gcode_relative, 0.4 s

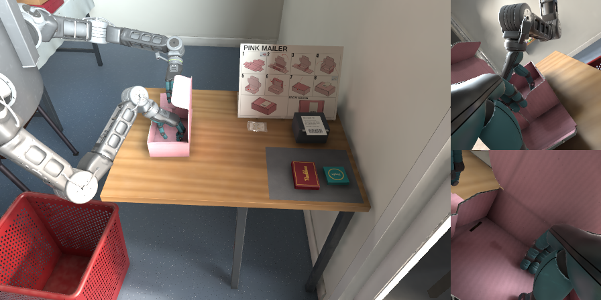R 489 8 17, 2 1 -100, 99 -13 2, 32, tips 6 23 123, 21 69 125, 4 72 125, -12 73 122. L 510 202 59, -6 -35 -94, 16 92 -35, 82, tips 15 2 125, 21 -95 126, 4 -95 125, -13 -96 122. Base. Camera 489 -960 861, 16 70 -70, 98 -20 2

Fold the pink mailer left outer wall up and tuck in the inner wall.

T1 G91 G1 X0.0 Y0.0 Z0.0 A0.0 B0.0 C0.0 S34.4
T2 G91 G1 X1.1 Y13.4 Z-8.9 A-12.2 B2.3 C0.0 S80.0
